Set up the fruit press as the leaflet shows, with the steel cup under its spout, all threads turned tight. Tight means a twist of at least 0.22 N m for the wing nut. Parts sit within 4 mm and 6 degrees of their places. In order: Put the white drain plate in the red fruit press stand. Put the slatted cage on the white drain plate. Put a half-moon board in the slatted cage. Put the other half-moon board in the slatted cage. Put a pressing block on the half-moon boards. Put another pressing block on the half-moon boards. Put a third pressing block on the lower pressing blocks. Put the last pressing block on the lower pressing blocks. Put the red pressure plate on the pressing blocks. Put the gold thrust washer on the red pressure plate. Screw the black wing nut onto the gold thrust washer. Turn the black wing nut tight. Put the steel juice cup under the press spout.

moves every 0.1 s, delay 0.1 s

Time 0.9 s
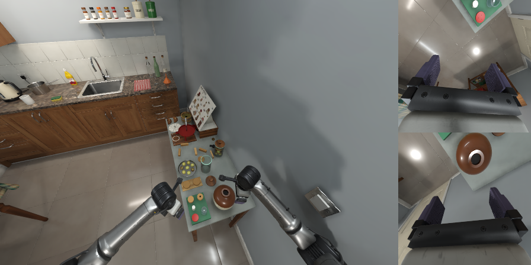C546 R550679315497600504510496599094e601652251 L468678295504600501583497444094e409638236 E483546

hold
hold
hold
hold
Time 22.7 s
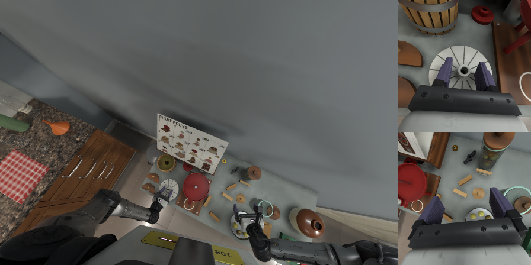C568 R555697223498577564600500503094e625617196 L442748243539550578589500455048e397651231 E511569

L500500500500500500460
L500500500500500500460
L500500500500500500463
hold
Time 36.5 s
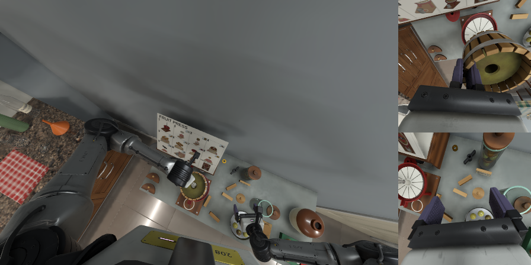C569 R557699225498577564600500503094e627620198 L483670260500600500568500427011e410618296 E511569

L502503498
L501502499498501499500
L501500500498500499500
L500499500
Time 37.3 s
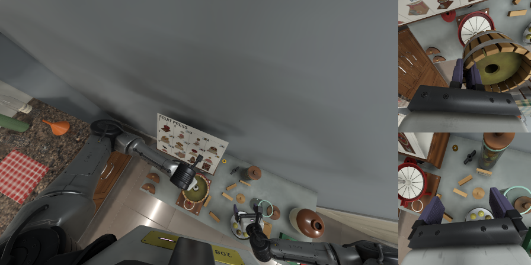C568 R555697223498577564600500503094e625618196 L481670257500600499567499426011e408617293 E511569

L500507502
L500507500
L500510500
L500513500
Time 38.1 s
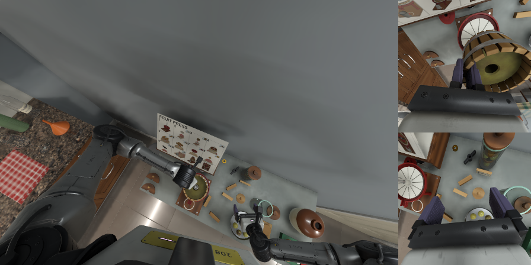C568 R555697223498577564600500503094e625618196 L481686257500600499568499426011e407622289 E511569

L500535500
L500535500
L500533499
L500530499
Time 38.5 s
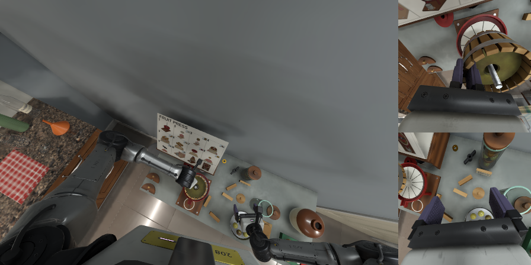C568 R555697223498577564600500503094e625618196 L481702257500600499567499426011e409628285 E511569

L500522500
L500515500
L500510500
L500509500
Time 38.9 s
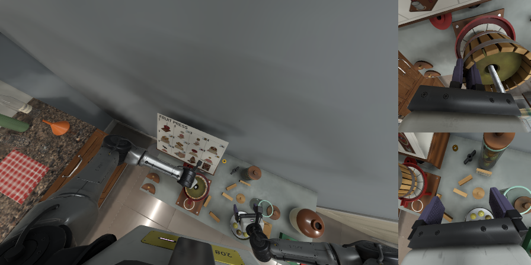C568 R555697223498577564600500503094e625618196 L481710257500600499567499426011e410631282 E511569

L500510500
L501510500
hold
L500500500
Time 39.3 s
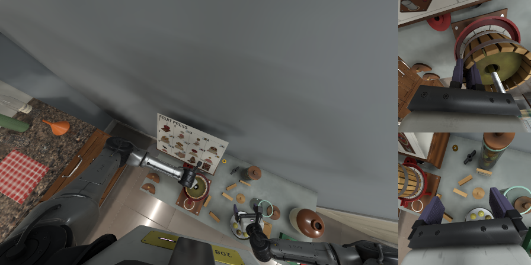C568 R555697223498577564600500503094e625618196 L481714257500600499567499426011e411632281 E511569

hold
hold
L500501500500500500512
hold
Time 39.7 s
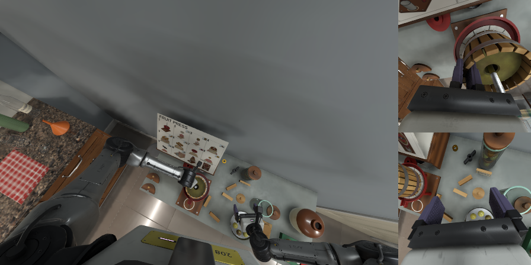C568 R555697223498577564600500503094e625618196 L481714257500600499567499426011e411632281 E511569

hold
hold
L499501500
hold
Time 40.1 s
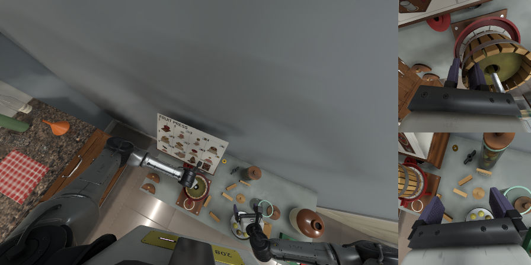C568 R555697223498577564600500503094e625618196 L481715257501600499567499426023e411632281 E511569

L500494500
L500481500
L499470501500499500513
L496463501501497499500
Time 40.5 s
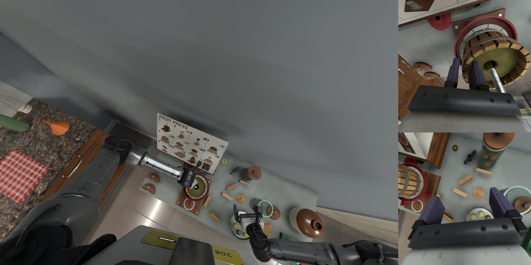C569 R557699225498577564600500503094e627620198 L484708260501600499568499427024e413632285 E511569

L491471501502492498500
L485490501504486496500
L481506501505482495500
L480512501506481496500
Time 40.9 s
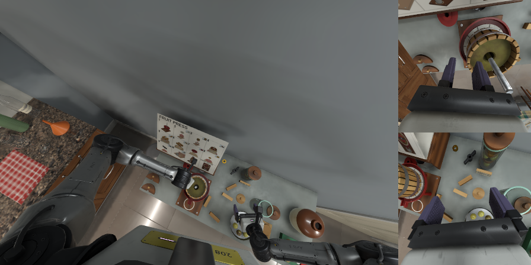C568 R555697223498577564600500503094e625618196 L475702258505600505579499439036e400628280 E511569

L479512503507481496500
L479513502507481496500
L479513502507481497500
L479512502507481498500
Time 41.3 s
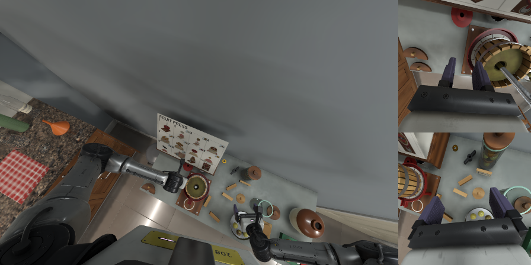C568 R554697223498577564600500503094e625618196 L467707259508598516593499463036e391630272 E511569

L479512503508481498500
L478512502508481498500
L478512502508481499500
L478511503507482499500
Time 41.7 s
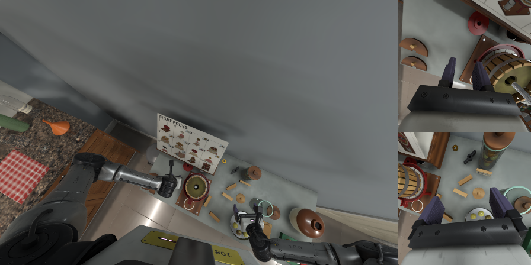C568 R555697223498577564600500503094e625618196 L458712260504596529599499490036e384633263 E511569

L478512502507482500500
L477512502508481501500
L478511501508481501500
L478511502508481502500
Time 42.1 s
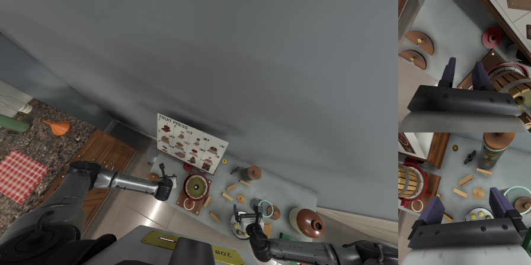C568 R555697223498577564600500503094e625618196 L449717261494592538599499516036e381635256 E511569

L477511503507481502500
L477512502507481503500
L476512502507481503500
L477512500507482504500
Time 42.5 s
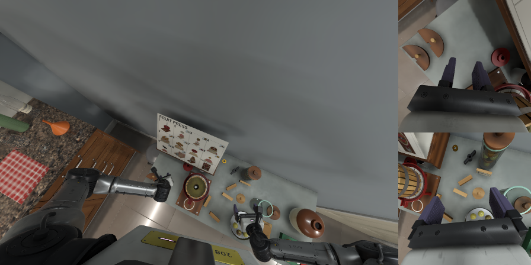C568 R555697223498577564600500503094e625618196 L439722262479587544590500543036e380637250 E511569

L477511501507482504500
L477511501507481504500
L477511501506481505500
L477511500505481506500
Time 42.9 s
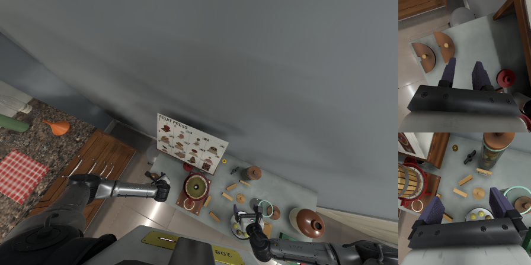C568 R555697223498577564600500503094e625618196 L429727262462581544576500565036e381640245 E511569

L477511499505481506500
L477511499505481506500
L478510500504483506500
L482508500503486505500
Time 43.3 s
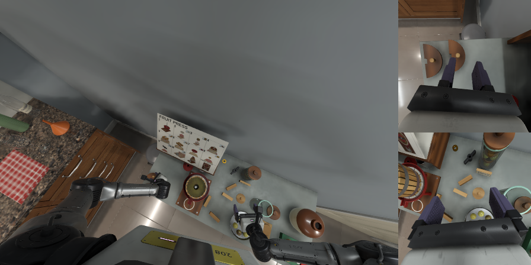C568 R555697223498577564600500503094e625618196 L420731262445574537556500583036e384643241 E511569

L487506500502489503500
L492504499502493502500
L495502500501496502500
L497501500500498501500
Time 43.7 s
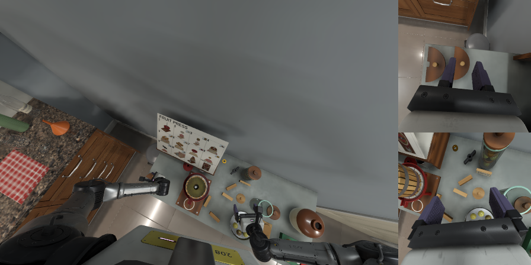C568 R555697223498577564600500503094e625618196 L416733262438571532546500589036e385644240 E511569

hold
L499501500500499500500
hold
hold
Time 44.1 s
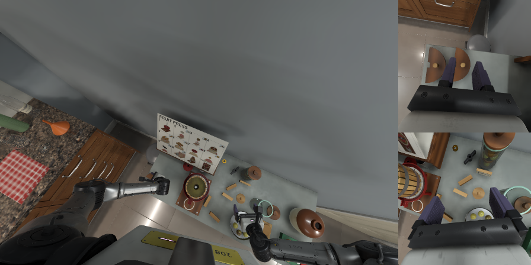C568 R555697223498577564600500503094e625618196 L415734262437571531545500590036e386644240 E511569

hold
L497508502
L494518505
L491525506501499501500
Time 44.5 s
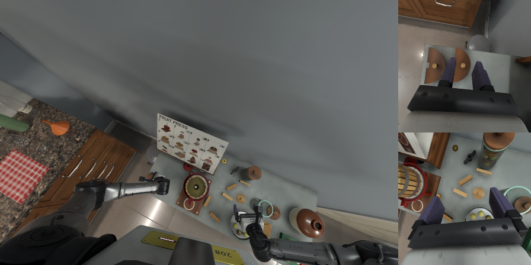C568 R555697223498577564600500503094e625618196 L414737263437571531545500590036e387645240 E511569

L491526506
L493524504
L496519502
L498510501
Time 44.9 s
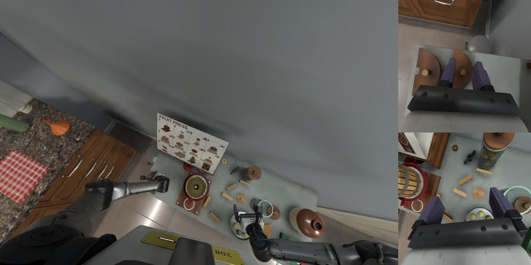C568 R555697223498577564600500503094e625618196 L411747264436570531544500590036e393648239 E511569

L499503500
hold
L500500500500500500464
hold
hold
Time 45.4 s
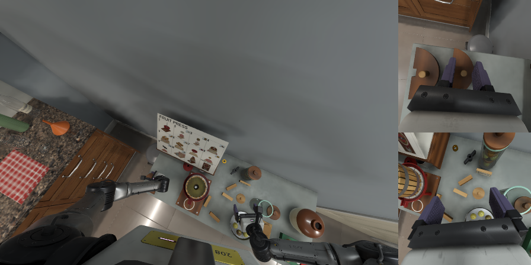C568 R555697223498577564600500503094e625618196 L411748264436570531544500590036e394648239 E511569

hold
hold
hold
hold
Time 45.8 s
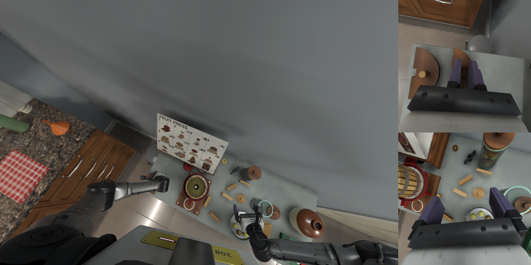C568 R555697223498577564600500503094e625618196 L411748264436570531544500590012e394648239 E511569

hold
hold
hold
L500488500e489494505
L501474500e479488507
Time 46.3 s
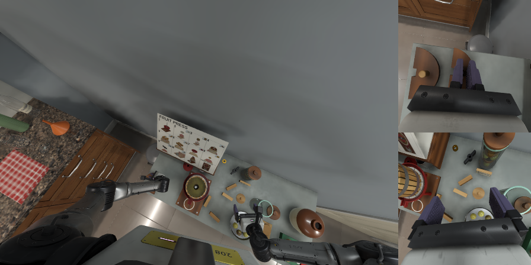C568 R555697223498577564600500503094e625618196 L411747264436570531544500590011e393648240 E511569

L502463499500504500500
L506461496500508500500
L511468493500514500500
L514478492500518500500
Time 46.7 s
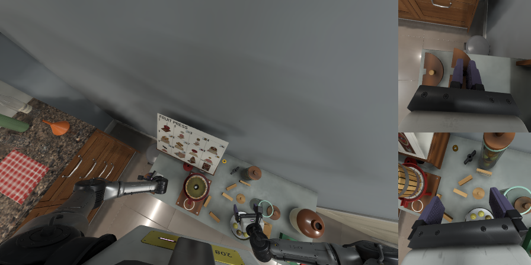C568 R555697223498577564600500503094e625617196 L413733263439571536551500586011e382642242 E511569

L516484491500520500500
L517485490500521500500
L517485490500521500500
L517485490500521500500
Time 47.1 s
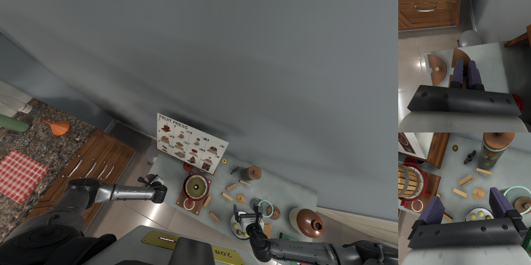C568 R555697223498577564600500503094e625617196 L419726260452571552573500568011e379639242 E511569

L517484490500520500500
L517484490500520500500
L517485490500521500500
L517485489500521500500e497495507
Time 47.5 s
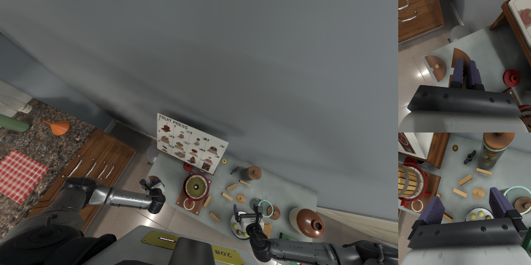C568 R555697223498577564600500503094e625617196 L426719255469571563590500544011e377637243 E511569

L518485488500520500500
L518485489501520500500
L518485489500521500500
L517485489500521500500
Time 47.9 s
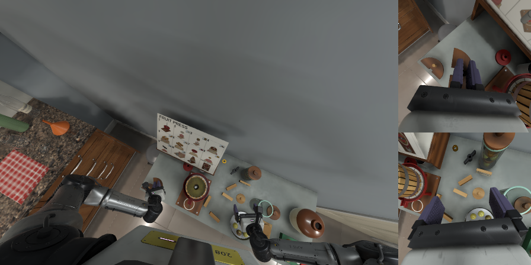C568 R555697223498577564600500503094e625618196 L434713250489571570599500516011e376635245 E511569

L517485489500520500500
L518485488500520500500
L518485488500521500500
L518485488500521500500e499494510
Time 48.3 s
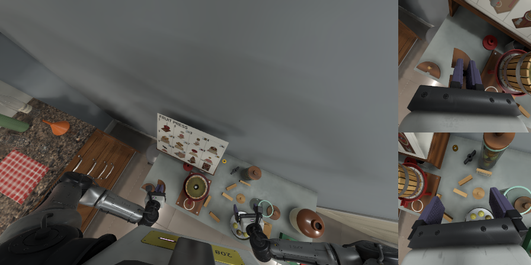C568 R555697223498577564600500503094e625617196 L441706246510571570599500486011e374633248 E511569

L517487489500520500500e500495512
L518489490500520500500
L518491492500521500500
L519493493500521500500
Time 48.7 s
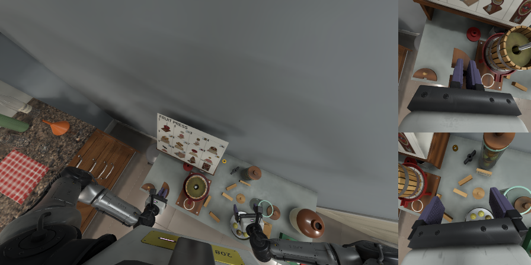C568 R555697223498577564600500503094e625617196 L448701241529571564591500458011e374631253 E511569

L519495495500521500500
L519497495500520499500e499495506
L519498496500520499500e499495506
L518499496500520500500e501495510
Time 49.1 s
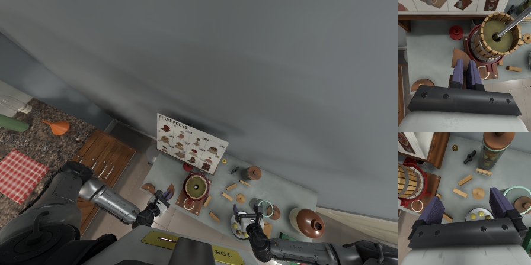C568 R555697223498577564600500503094e625617196 L456699239547571553575500433011e375629256 E511569

L519498497500521500500e501496509
L519498496499521500500e501496508
L518498495499521500500
L518498496500521500500e506496513
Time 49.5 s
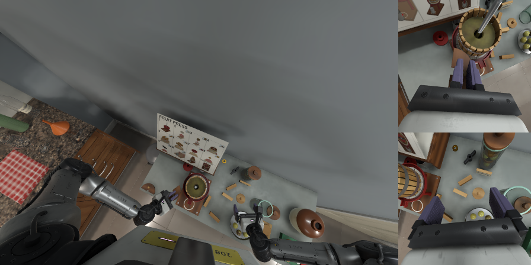C568 R554697223498577564600500503094e625617196 L464699237560571536552500414011e376628260 E511569

L518498496500520500500e506497511
L518498496500520500500e510497515
L518498496500521500500e513497519
L518499496500521500500e513497518
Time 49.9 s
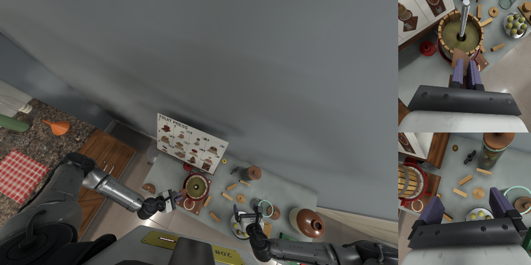C568 R555697223498577564600500503094e625618196 L472698235569571517524500403011e380627267 E511569

L517499495500520500500e517497521
L517498495500520500500e523495526
L517498496500521500500e524494527
L516498496499521500500e528493528
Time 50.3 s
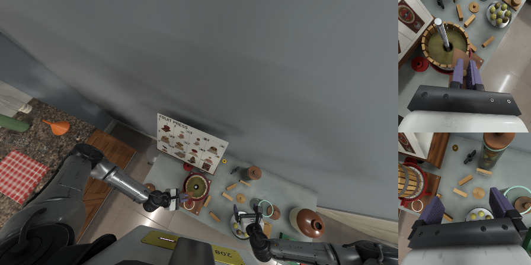C568 R555697223498577564600500503094e625617196 L479697233571571497495501400011e388625276 E511569

L516498495499520500500e534491531
L516498497500520500500e540488533
L516500501500517500500
L514502506500513501500
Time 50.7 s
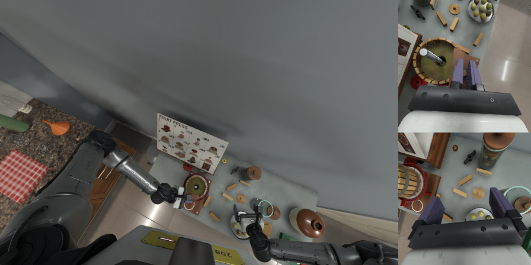C568 R555697223498577564600500503094e625617196 L485697232567570477467500406011e403621288 E511569

L510503509500507500500
L507504510500503500500
L503502506
hold
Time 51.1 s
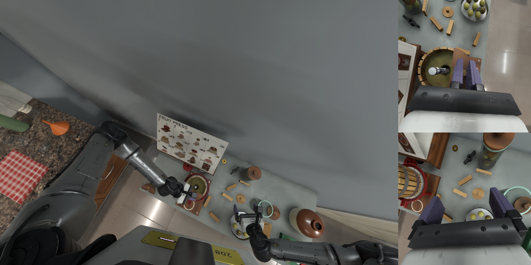C569 R557699225498577564600500503094e627620197 L492700237564571470458500409011e412620295 E511569

L500500500
hold
hold
hold
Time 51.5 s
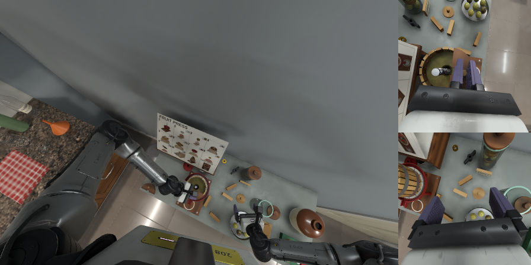C568 R555697223498577564600500503094e625617196 L490698236564571470458500409011e409618293 E511569

L500500502
L501501503
L501501503
hold
hold
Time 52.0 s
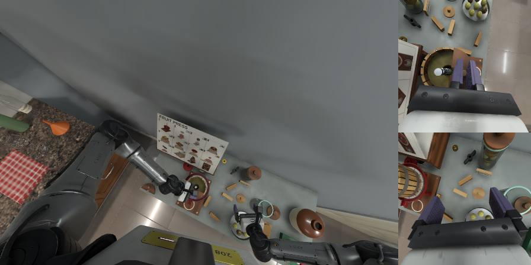C568 R555697223498577564600500503094e625617196 L490698236564571470458500409011e409618293 E511569

L502502504
L503505507
L503509507
L501512504
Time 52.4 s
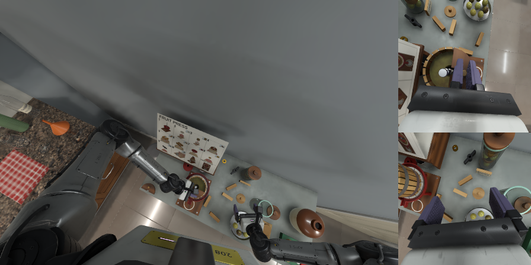C568 R555697223498577564600500503094e625617196 L491700239564571470458500409011e410618293 E511569

L501513501
L500513500
L500514500
L500513500500499500500
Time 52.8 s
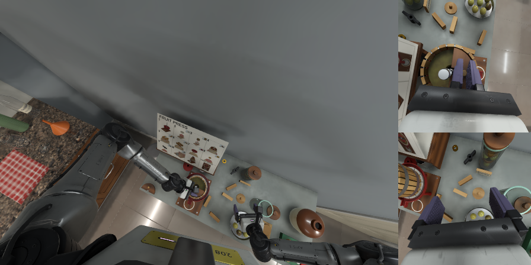C568 R555697223498577564600500503094e625617196 L491707239564571470458500409011e410622290 E511569

L500508500
hold
hold
L500500500500500500510
L500500500500500500505
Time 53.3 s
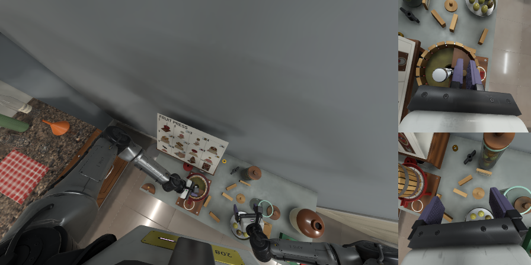C568 R555697223498577564600500503094e625617196 L491708239565571471459500409011e410623289 E511569

hold
hold
L499499503
L491495507
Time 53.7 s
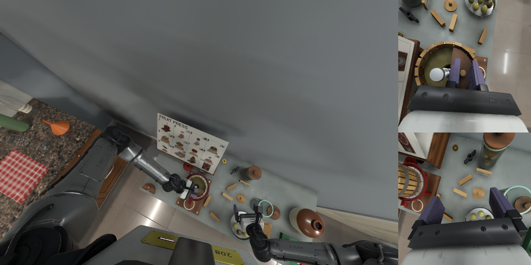C568 R555697223498577564600500503094e625617196 L491708239565571471459500409016e410623289 E511569

L480490509500500500520
L472487512500495501500
L471486513500489501500
L478489509501484501500
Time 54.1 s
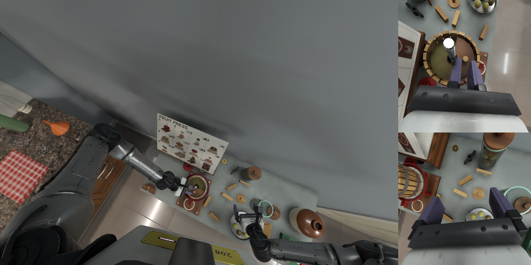C568 R555697223498577564600500503094e625617196 L481703243566571476466500406016e398618288 E511569

L486494505501482502500
L491496503500480502500
L491496503500480502500
L489496503500480502500e473509470
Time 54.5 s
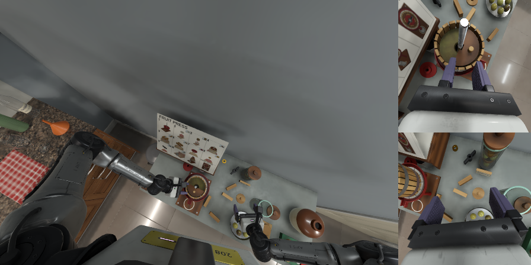C569 R557699225498577564600500503094e627620197 L479703248568573494492500400036e388622281 E511569

L490496503500480502500e476509470
L489496503500480502500e480507472
L490496503500480501500e484506476
L489496504500480502500
